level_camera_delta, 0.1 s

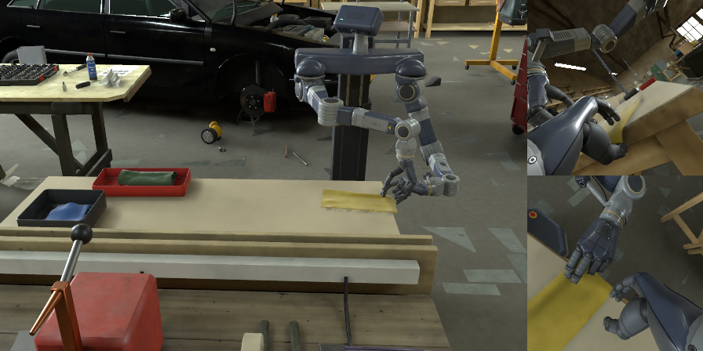R 449 843 1651, -60 80 -3, 80 60 -7, 35, tips 15 22 124, 24 72 125, 7 72 125, -10 41 66, -22 39 59. L 469 924 1752, -76 64 -9, 64 77 8, 41, tips 15 -19 125, 23 -74 126, 6 -75 125, -10 -41 66, -21 -39 60. Base. Camera 1744, 0 43 90, 100 1 0

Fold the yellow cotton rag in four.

R500500500500500500501t500500500i500500500m500500500r500500500l501500500 L498495500500500500500t500500500i500500500m500500500r500500499l500500500 B500500500
